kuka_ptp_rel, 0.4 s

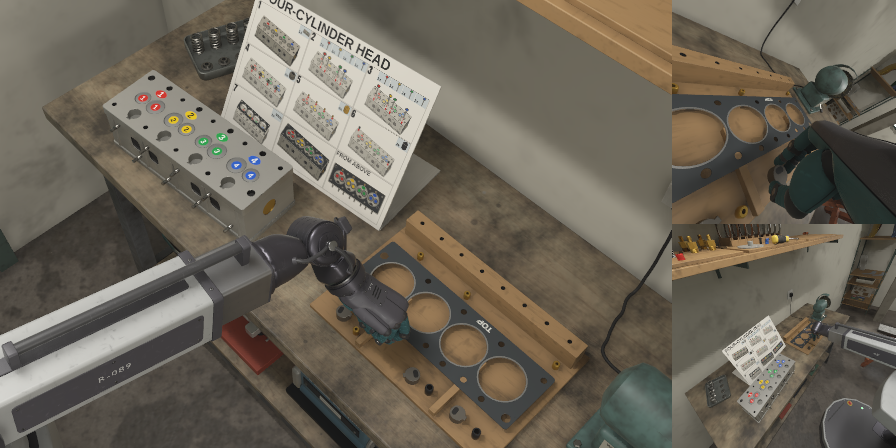R joints -7 80 66 -37 -66 65, 654 -25 62, -7 -7 -100, 65 -76 1, 18, tips 15 30 122, 24 63 123, 6 63 122, -8 28 66, -17 31 57. Torso joints 708. Base. Camera 266 -555 1274, 29 51 -81, 87 -50 0

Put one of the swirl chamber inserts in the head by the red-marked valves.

PTP_REL {A1 -8.43, A2 4.13, A3 -15.1, A4 -0.07, A5 -7.44, A6 3.05}
GRIP(3.0)
SET_thumb({thumb_x 0.7, thumb_y 4.0, thumb_z -1.1})
SET_index({index_x 0.0, index_y -2.0, index_z -0.1})
SET_middle({middle_x 0.5, middle_y -2.5, middle_z -0.9})
SET_ring({ring_x 0.1, ring_y 1.5, ring_z -1.6})
